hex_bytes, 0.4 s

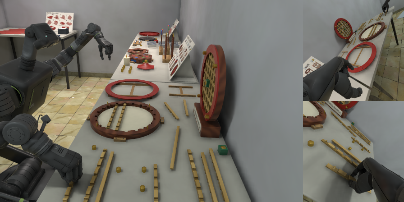R -229 531 542, 5 100 0, 100 -5 -1, 1, tips 15 34 124, 16 56 126, 6 44 70, -10 41 61, -21 40 56. L -294 393 1513, 13 98 -12, -73 17 66, 41, tips 15 -8 124, 15 -85 126, 6 -44 74, -10 -40 66, -21 -39 60. Base. Camera 547, 1 42 91, 100 -4 0

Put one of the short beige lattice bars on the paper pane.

92683850D800800800FF58008008008008008008038017CC8017FF7DC7F98007E580080080080080080093A800800800800800800800800800800800800800800800800800800
